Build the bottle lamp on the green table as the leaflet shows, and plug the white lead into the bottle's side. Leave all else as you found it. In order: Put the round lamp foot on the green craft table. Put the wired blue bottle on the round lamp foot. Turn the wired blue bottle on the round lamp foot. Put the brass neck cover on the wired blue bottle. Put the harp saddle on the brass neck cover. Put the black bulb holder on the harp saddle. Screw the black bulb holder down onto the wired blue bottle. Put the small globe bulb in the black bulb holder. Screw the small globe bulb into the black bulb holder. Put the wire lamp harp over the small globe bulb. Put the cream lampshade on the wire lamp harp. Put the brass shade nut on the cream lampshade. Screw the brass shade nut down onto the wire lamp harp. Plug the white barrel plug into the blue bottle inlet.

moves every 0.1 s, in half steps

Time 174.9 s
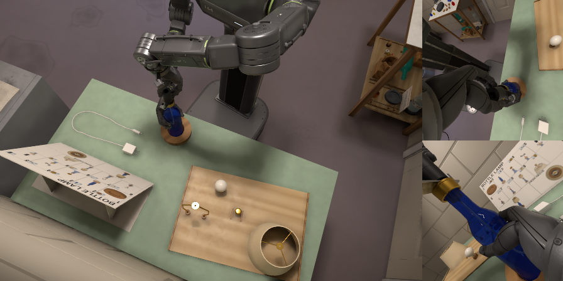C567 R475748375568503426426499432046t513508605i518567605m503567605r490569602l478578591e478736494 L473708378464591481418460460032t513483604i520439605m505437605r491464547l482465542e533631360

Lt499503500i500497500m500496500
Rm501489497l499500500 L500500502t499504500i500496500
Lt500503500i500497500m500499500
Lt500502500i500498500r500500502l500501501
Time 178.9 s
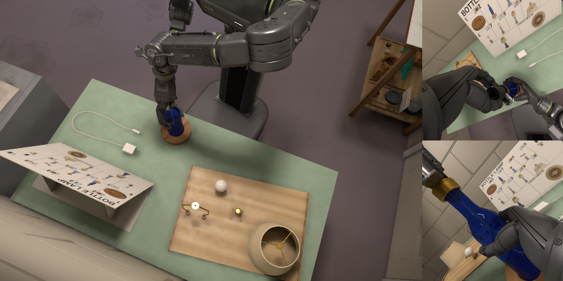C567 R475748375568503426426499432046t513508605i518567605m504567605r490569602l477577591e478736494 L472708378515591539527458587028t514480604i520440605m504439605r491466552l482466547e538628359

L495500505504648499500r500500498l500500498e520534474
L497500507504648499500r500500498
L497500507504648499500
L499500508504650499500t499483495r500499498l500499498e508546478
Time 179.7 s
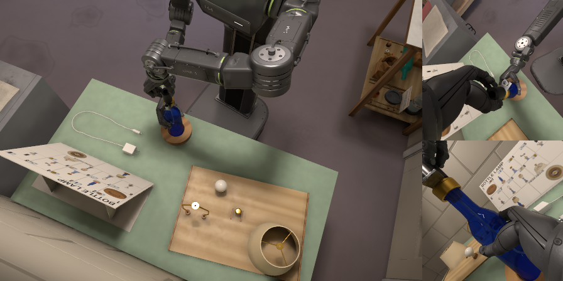C567 R475748375568503426426499432046t513508605i518567605m504567605r490569602l477577591e478736494 L472708378540590480581455462027t513480604i520441605m504439605r492466548l482465543e541641352

L507500507504650497500e484526501
L509500506504650497500e479500510
L509500504504650497500e476488514
L509500503502650498500e473476519
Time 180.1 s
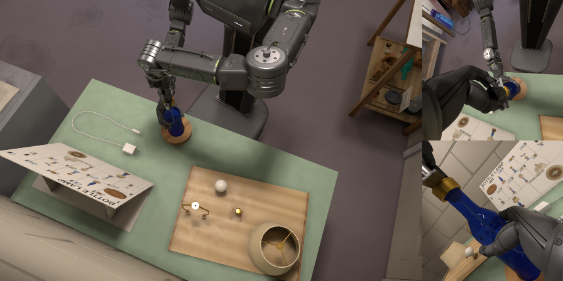C567 R475748375568503426426499432046t513508605i518567605m504567605r490569602l477577591e478736494 L472708378513590459523457413027t513480604i520441605m504439605r492465547l481465543e538643353

L508500501502650498500e472464525
L508500499502650498500e473450531
L508500499502648498500e476448533
L508500497502640498500e479454530
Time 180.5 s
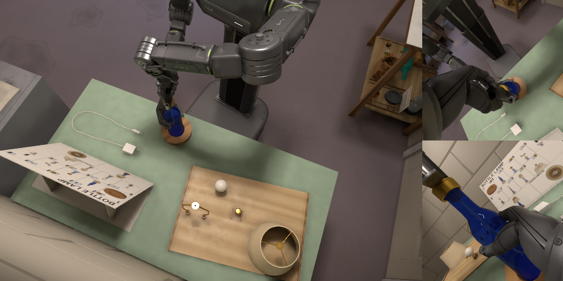C567 R475748375568503426426499432046t513508605i518567605m504567605r490569602l477577591e478736494 L473708378482591462457458420028t513480604i520441605m504439605r492465547l481465543e534636357

L506500497502626498500t500484496r500499500e483460528
L504500497502594498500t500492498i499504499m500504499
L502500500500556500500t500501500i500499500m500499500r500501500
Lr500501500
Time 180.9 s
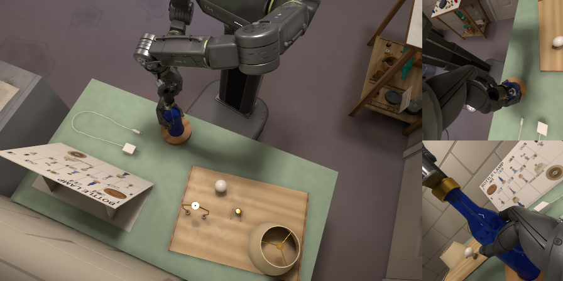C567 R475748375568503426426499432046t513508605i518567605m504567605r490569602l477577591e478736494 L473708378465592480419460458030t513482604i520440605m504439605r492465547l481465543e532631360

Lt500501500i500498500m500498500
Lt499501500i500498500m500497500
Lt499503500i500497500m500496500
Lt499504500i500497500m500498500
Lt500503500i500498500
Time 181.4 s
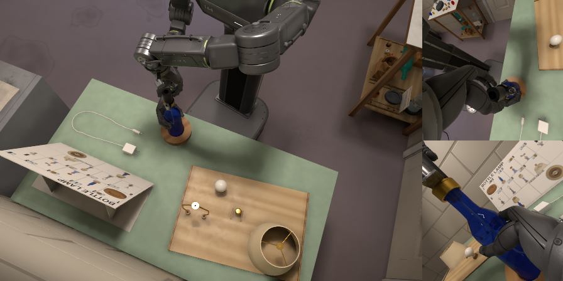C567 R475748375568503426426499432046t513508605i518567605m504567605r490569602l477577591e478736494 L472708378464591480418459460037t513485604i520436605m504435605r492465547l481465542e532631360

L502498502500492500500t500502500r500501503l500501501
L500498502498464500500t500502500i500499500m501500500l501502504e499494504
L499498504498428500500m501499500r500501506l500501503
L497498507498392500500i500499500l501501505e497486509
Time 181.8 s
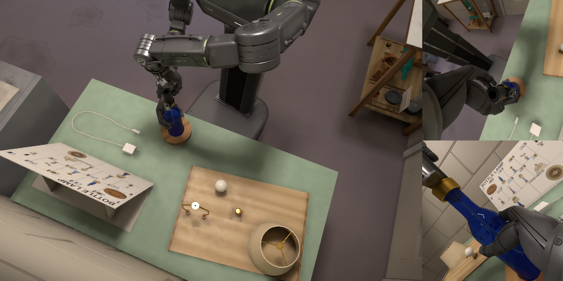C567 R475748375568503426426499432046t513508605i518567605m504567605r490569602l477577591e478736494 L472708378468591474426459447039t512487604i520435605m505435605r492466551l482466545e532631361

L495500507498370502500l500501503
L495500505496358503500r500500503l500501503e511502492
L494500503496354503500r500500502e518520478
L494498501498352502500l500500501e520520478
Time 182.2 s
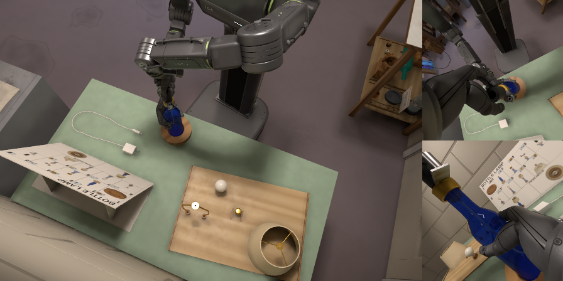C567 R475748375568503426426499432046t513508605i518567605m504567605r490569602l477577591e478736494 L472708378500590456494456410040t512487604i520435605m505434605r492467555l482467549e534630360

L494500501498352502500l501500501e521508484
L494498499498352502500e520502488
L494498499496352503500e521498490
L495498497496350503500e519500491
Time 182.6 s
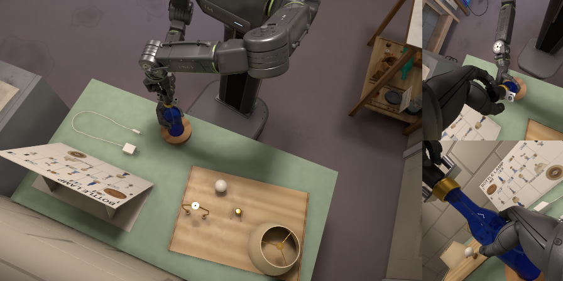C567 R475748375568503426426499432046t513508605i518567605m504567605r490569602l477577591e478736494 L472708378532589469564455437040t512487604i520435605m505434605r492467555l482467550e537631358

L497498496498350502500e517498493
L497500494498350502500e513494496
L499500494496352503500e510494498
L501498494496352503500e506496499
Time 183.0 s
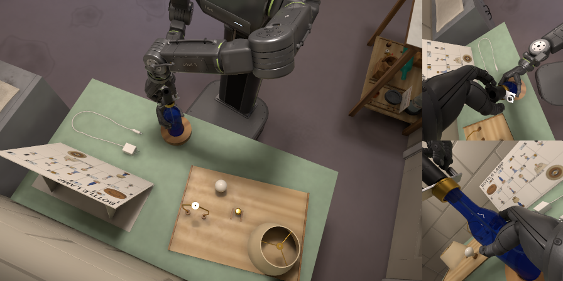C567 R475748375568503426426499432046t513508605i518567605m504567605r490569602l477577591e478736494 L472708378545589502589455508040t512487604i520435605m505434605r492467555l483467550e540630357

L503498493496350503500e503490504
L505498493496350503500e496498503
L505498495496350503500
L506498497496350503500
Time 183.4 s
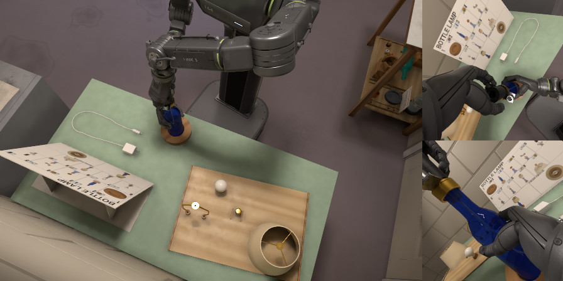C567 R475748375568503426426499432046t513508605i518567605m504567605r490569602l477577591e478736494 L472708377527590534553457573041t512487604i520435605m505434605r492467555l483467550e540629357

L508498499494352501500
L510500500496352501500
L510500500496354501500t500497500i500503500m500503500
L508500501496366501500t500495500i500505500m500504500e476484523
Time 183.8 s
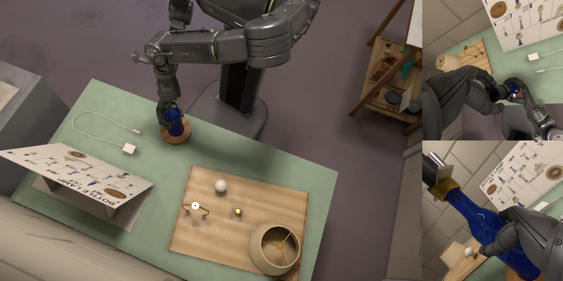C567 R475748375568503426426499432046t513508605i518567605m504567605r490569602l477577591e478736494 L472708378493591541480459589038t512486604i520436605m505435605r492467555l483467550e537626361

L507498503496388501500e478484522
L505498503498428500500t500496500i500504500m500504500
L503498504498464500500t500496500i500504500m500504500
Li500499500
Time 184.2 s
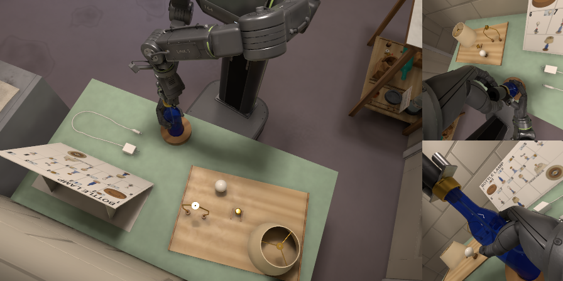C567 R475748375568503426426499432046t513508605i518566605m504567605r490569602l477577591e478736494 L472708378478592533447460575030t512483604i520440605m505439605r492467555l483467550e534624363

L502500500500504500500i499501500m500501500
L500500500502534500500t502489498i499504499m500504499r500499498l500500498
Ri498484498m500489498r501493499l501499500 L498500500502566500500t502484496i499508499m500507498r500500497
L496500501502600500500t501488497i499506499m500506498e515514483
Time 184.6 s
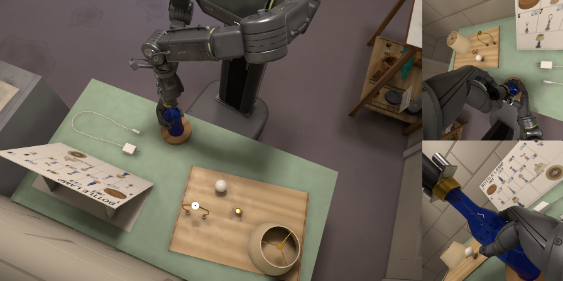C567 R475748375568503426426499432046t513508605i517567605m504567605r490569602l478577591e478736494 L472708377486591538464459584028t514480604i520440605m505439605r492466553l482467548e535625362

L494500501502622500500t500488497i499508499m500508498r500500498l501500498
L494500501504634499500t500486497m500509498r500500498
L494500503504638499500t500484496i499509498m500510497r500500498l500500498e522528474
L495500505504640499500t500482496i499510498r500500498l500500498
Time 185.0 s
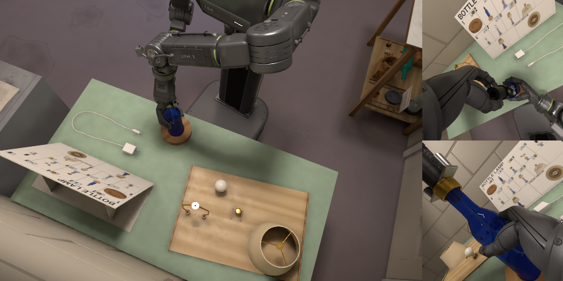C567 R475748375568503426426499432046t513508605i517567606m504566606r490568602l478577591e478736494 L472708377517591539531458585028t514480604i520441605m505439605r492467551l483467546e538628359

L495500507504642499500t500482495r500500498e518530476
L497500509504642499500m500511497r500500498l500500498
L497500509504642499500t500483495r500499498l500499498
L499500508504642499500e509542480
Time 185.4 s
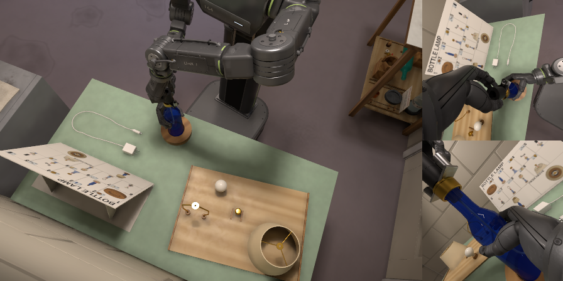C567 R475748375567503426426499432046t513508605i517567606m504566606r490568602l478577591e478736494 L472708378541590515583456535028t513480604i520441605m505439605r492466549l482467544e541634355

Ri500483497r501493499l499500500 L501500508504638499500e503544483
L501500508504626497500e498538488
L503500508504606497500r499499499l500499500e496534491
L503500504502570498500
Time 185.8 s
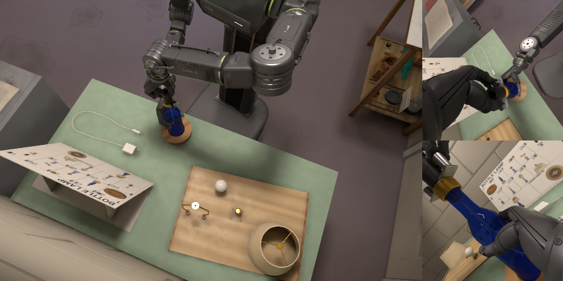C567 R475748375567503426426499432046t513508605i518566605m504566606r490568602l477576591e478736494 L472708378542590487586456474028t513480604i520441605m505439605r492465548l482466543e541640353

hold
L502500502500514498500
hold
hold
L502500502500502500500
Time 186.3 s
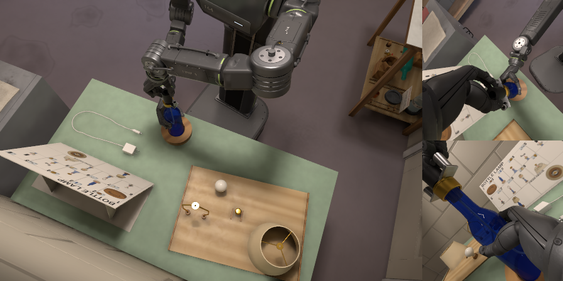C567 R475748375567503426426499432046t514508605i518566605m504566606r490568602l477577591e478736494 L472708378541590483583456465028t513480604i520441605m505439605r491465548l482465543e541641352

L502500502500514500500t501474491i498513496m499515494r500499499
L502500502500528498500t502471489i498515495m499516493
L503500504500538498500t502469488i498517495m499518493
L503500504500542498500m500518493
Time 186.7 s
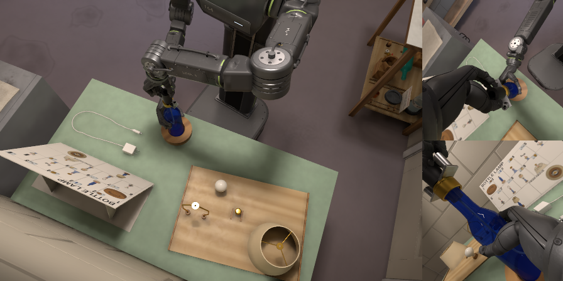C567 R475748375567503426426499432046t514508605i518566605m504566606r490568602l477577591e478736494 L472708378538590479579456457027t513480604i520442605m504439605r491464547l482465543e541643352

L503500504500544498500l500500499
L505500503500546498500i498516495
L505500503500546498500
L505500503499544496500e491504504
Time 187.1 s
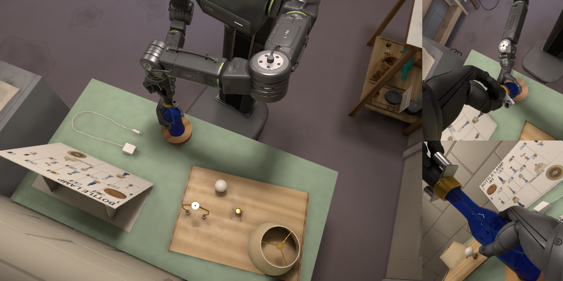C567 R475748375568503426426499432046t514508605i518566605m504566606r490568602l477577591e478736494 L472708378531590470564457436026t512480604i520442605m505439605r491464547l482465542e540645351

Rt498529496r500493499 L504500501499544496500e491494506
L502500502499544496500e488482510
L502500502500544498500
L502500502500544498500e489488508
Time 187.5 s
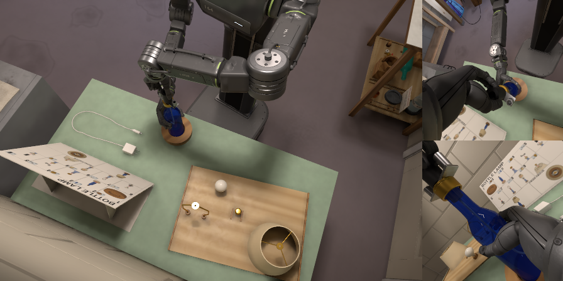C567 R475748375568503426426499432046t513508605i518566605m504566606r490568602l477577591e478736494 L472708378524590464548457423027t512480604i520442605m505439605r491464547l482465542e539644352

L504500501498544498500e488482510
L504500501498542498500
L504500501498530498500
hold
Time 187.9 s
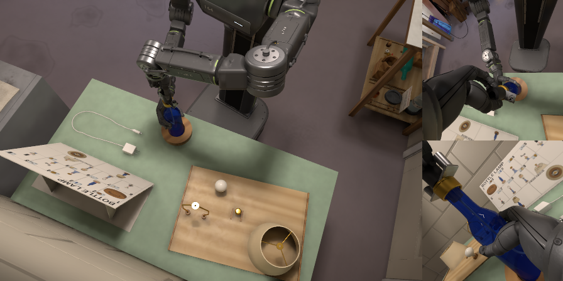C567 R475748375568503426426499432046t513508605i518566605m504566606r490568602l477577591e478736494 L472708378515590460528457414026t512480604i520442605m505439605r491464547l482465542e538642353

hold
hold
hold
L502500502498514498500
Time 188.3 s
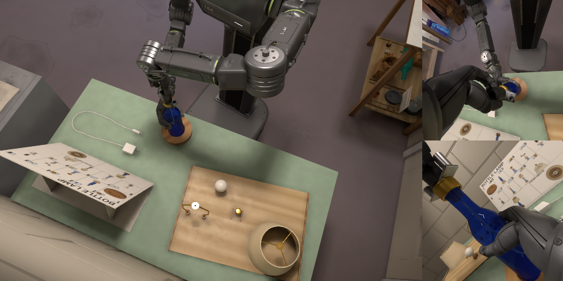C567 R475748374568503426426499432046t513508605i518566605m504566606r490568602l477577591e478736494 L472708378513590459523457413026t512480604i520442605m505439605r491464547l482465542e538643353

L502500502498528498500
L502500502498538498500e489490508
L502500502498542498500e490482510
L502498502498542500500
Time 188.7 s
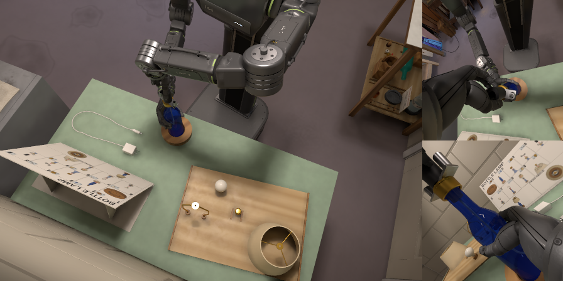C567 R475748374568503426426499432046t513508605i518566605m504566606r490568602l477577591e478736494 L472708378506591458508458410026t512480604i520442605m505439605r491464547l482465542e537642354

L504498499498542500500e489490508
L504500499498542500500e491488508
L504500499498540498500e490480512
L502500502498528498500
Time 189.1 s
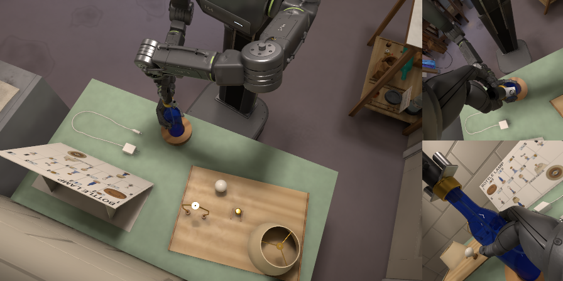C567 R475748374567503426426499432046t513508605i518566605m504567606r490568602l477577591e478736494 L472708378495591459484458411027t512480604i520442605m505439605r491464547l482465542e536640355

hold
hold
hold
hold
L502500500496514501500
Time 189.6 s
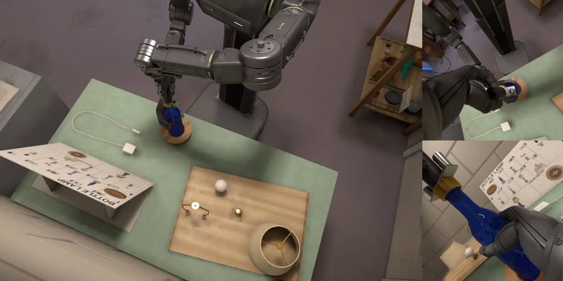C567 R475748375567503426426499433046t513508605i518566605m504567606r490568602l477577591e478736494 L472708378494591459480458411026t512480604i520442605m505439605r491464547l482465542e535639356

L502500500498526500500e497492505
L504498499498536500500e494482509
L504498499498536500500
L502500500498526500500
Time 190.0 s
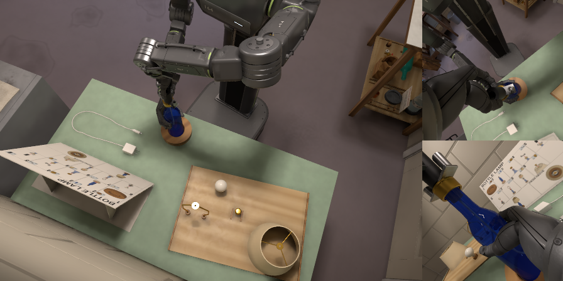C567 R475748374567503426426499433046t513508605i518566605m504567606r490568602l477577591e478736494 L472708378486591461464459416026t513480604i520442605m505439605r491464547l482465542e535638356

hold
hold
hold
L502498502496502501500
hold
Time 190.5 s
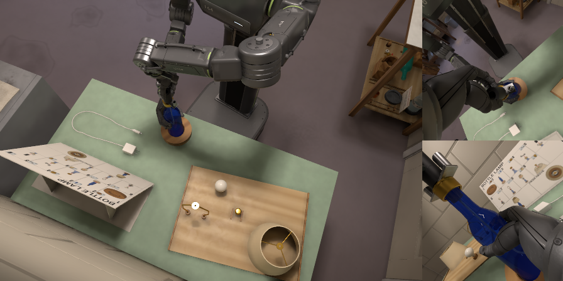C567 R475748375567503426426499433046t513508605i518566605m504567606r490568602l477577591e478736494 L472708378485591462461459418026t513480604i520442605m505439605r491464547l482465542e534638357

hold
Lt500470488
Lt500484496i499508498m500510497
Lt501500500i500501500m500501500
Lt500501500i500499500m500499500
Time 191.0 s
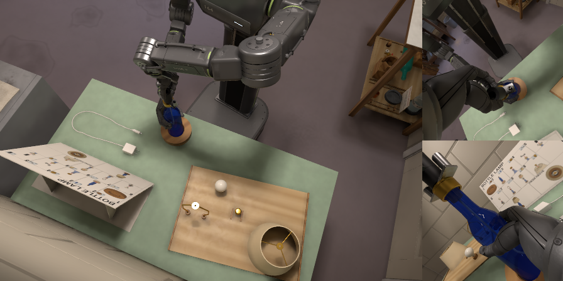C567 R475748375567503426426499433046t513508605i518566605m504567606r490568602l477577591e478736494 L472708378485591461461458418029t514481605i520440605m505439605r491464547l482465542e534638357

Lt500501500i500499500m500498500
L500500502t499501500i500498500m500497500
Lt499502500i500498500m500497500
Lt499509500i500492500m500493500r500501503l500501502
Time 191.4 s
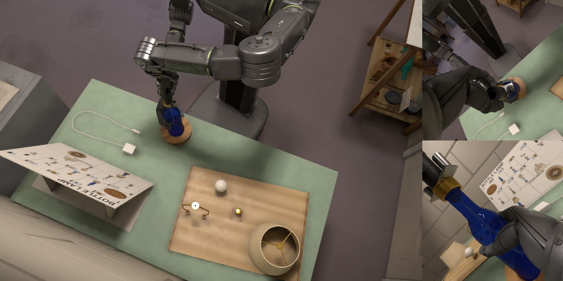C567 R475748375568503426426499432046t513508605i518566605m504566606r490568602l477577591e478736494 L472708378484591461460458418034t513483605i520438605m505436605r491464547l482465542e534637357

Lt499507500i500493500m500495500l500501504
Lt500505500i500496500m501498500r500502506
Lt500501500l501501505
L503486506r500500503e499480508
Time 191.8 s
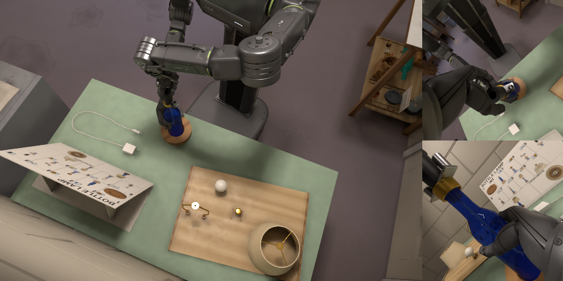C567 R475748375568503426426499432046t513508605i518566605m504566606r490568602l477577591e478736494 L472708378484591461460458419045t513489605i520432605m505432605r492466553l482467548e534637357

L506462511r500500502l501501503e505456515
L516450511500494500500t500505500i500495500m500495500r500500502e515450514
L527452503502486500500t500508500i500492500m500492500l500500501e529460503
L535466494504474499500t500507500e541476491
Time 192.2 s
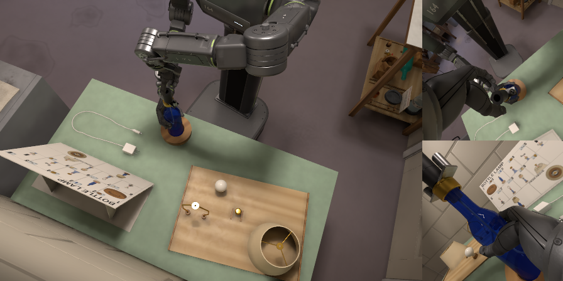C567 R475748375568503426426499432046t513508605i518566605m504566606r490568602l477577591e478736494 L475701379486591460464458417055t512495605i520427605m506427605r492466555l482467550e536630359

L538480483506462499500r500500501e542486486
L539492479506456499500e546492484
L540498474506454499500e550494483
L544498474506452499500e554496482
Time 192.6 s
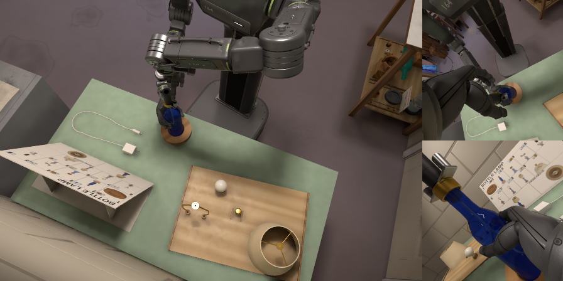C567 R475748375568503426426499432046t513508605i518566605m504566606r490568602l477577591e478736494 L482700375496592461486461409060t512497605i520424605m506425605r492466556l482467550e544628356

L546498471508452499500e558496481
L548498471508452499500
L550500471506452501500
L551500468506452501500
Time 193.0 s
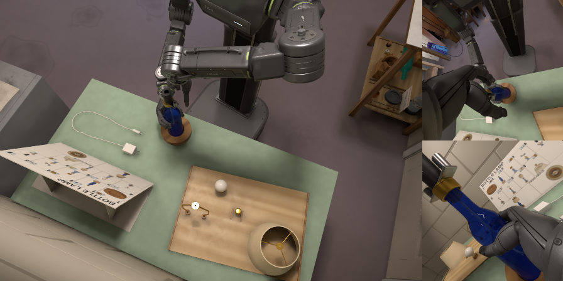C567 R475748375568503426426499432046t513508605i518566605m504566606r490568602l477577591e478736494 L490700370506594465511465407060t512497605i520424605m506425605r492466556l482467550e554628353

L553502466506452501500
L552504464506452501500e570502491
L550508462506452501500e568500496
L548512463504452501500e566508494
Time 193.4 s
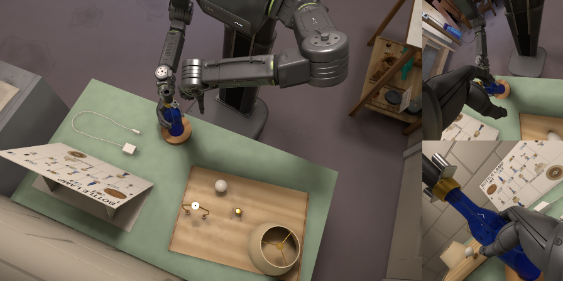C567 R475748375568504426426499432046t513508605i518566605m504566606r490568602l477577591e478736494 L498701365513595471534468412060t512497605i520424605m506425605r492466556l482467550e567628351

L544514462505452503500e569526489
L542518462505454503500e567532490
L540522460505454503500e564534492
L534524463505452503500e560536493
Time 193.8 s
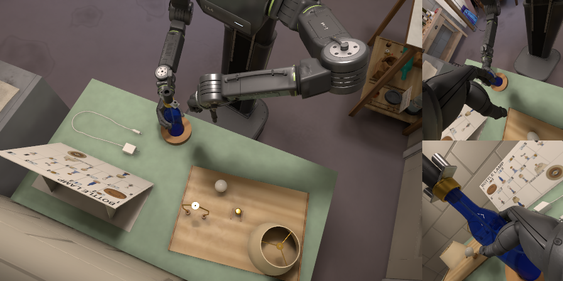C567 R475748375568504426426499432046t513508605i518566605m504566606r490568602l477577591e478736494 L505704358519596478557471423060t512497605i520424605m506425605r492466556l482467550e578632350

L529524468505452503500e554536494
L523524471503452504500e548532497
L518522474503452506500e547532500
L516524475501452506500e541530501
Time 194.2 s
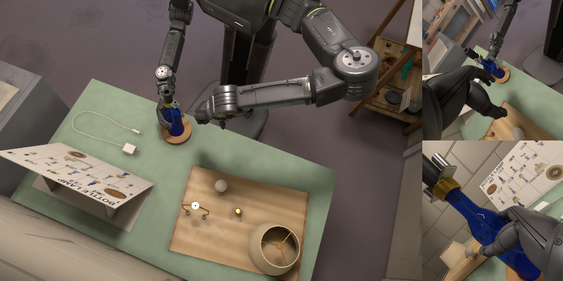C567 R476748375568504426426499432046t513508605i518566605m504566606r490568602l477577591e478736494 L510708353521597487579475444060t512497605i520424605m506425605r492466556l482467550e587638349

L514522475501454506500e537530501
L514524475501454506500e535532502
L512526477503454506500e537528503
L512528475501452506500e533528504
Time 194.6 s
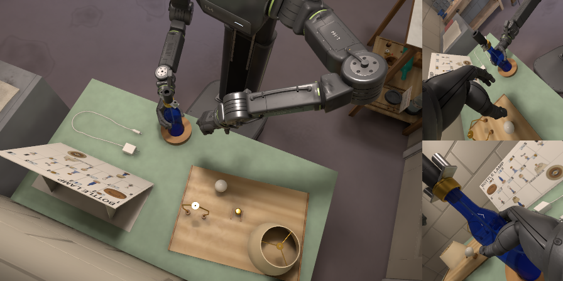C567 R476748375568504426426499432046t513508605i518566605m504566606r490568602l477577591e478736494 L512713348521598494592479467060t512497605i520424605m506425605r492466556l482467550e593643350

L512530475501452506500e527532503
L511534472499452506500e525530504
Rt500529497i500484498m500489497r499493500l500499500 L511536470499452506500e523526504
L511538470499452506500e523528504
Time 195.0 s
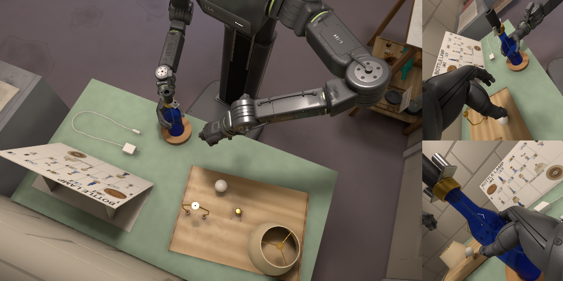C567 R476748375568504426426499432046t513507605i518567606m504566606r489568603l477577591e478736494 L514719343518598500598482494060t512497605i520424605m506425605r492466556l482467550e598648350

L513540469499454506500e523532504
L512540467499454506500e517528503
L512542467497452507500e515524503
L510542468497452507500
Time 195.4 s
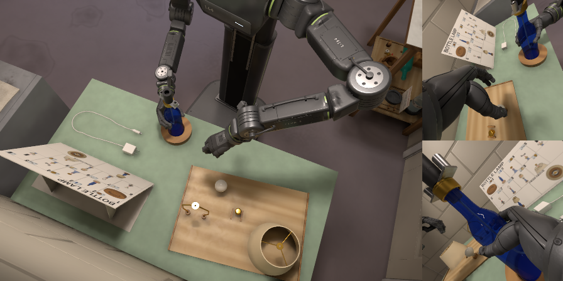C567 R476748375568504426426499432047t513507605i518567606m503566606r489568603l477576591e478736494 L516726338514599504597485521060t512497605i520424605m506425605r492466556l482467550e601652351

L511542470497452507500
L512540467497452507500
L512540467495452507500
Ri500483497r501493499 L512540467495452505500
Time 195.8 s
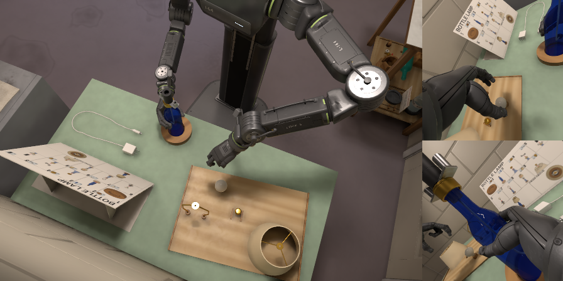C567 R476748375568504426426499432047t513507605i518567606m503566606r489568603l477576591e478736494 L518733332509599506588489547060t512497605i520424605m506425605r492466556l482467550e602656351

L513542469495452505500
L511542470495452505500
L511540470495452505500
L511540470495452505500
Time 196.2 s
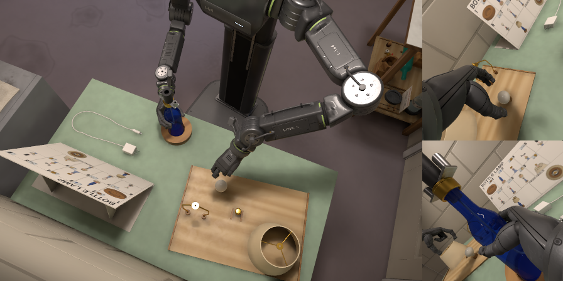C567 R476748375568504426426499432047t513507605i518566606m504566606r490568603l477576591e478736494 L520739327506600506574492567060t512497605i520424605m506425605r492466556l482467550e602661351

L512540467495452505500
L512542467492452503500e480528493
L513542469492452503500e476526492
L511540470492454503500
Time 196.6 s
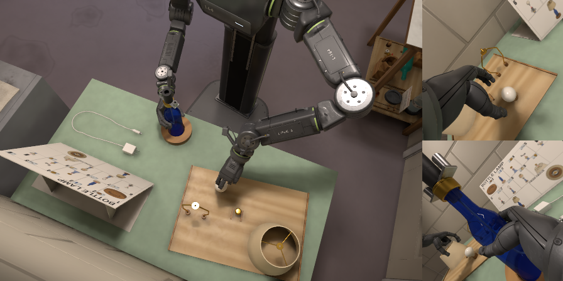C567 R476748375568503426426499432047t513507605i518566606m504566606r490568603l477576591e478736494 L522747320502600503550496586060t512497605i520424605m506425605r492466556l482467550e599666350

L509538472494456503500
L508532476494462501500
L507524482496470501500
L504516489496480501500
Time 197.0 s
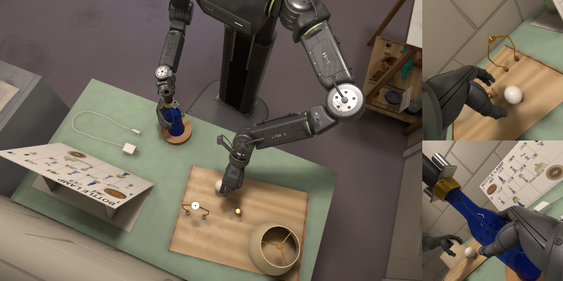C567 R476748375568503426426499432047t513507605i518566606m504566606r490568603l477576591e478736494 L523753316500600501531499595060t512497605i520424605m506425605r492466556l482467550e596670349

hold
L500502500
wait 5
L499498504
hold
hold
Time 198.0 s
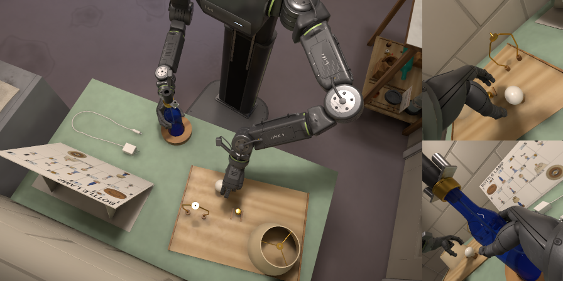C567 R476748375568503426426499432047t513507605i518566606m504566606r490568603l477576591e478736494 L523753316500600500528500596060t512497605i520424605m506425605r492466556l482467550e595671349

L489518506
L479536508
L474552511
L474556511e456530494
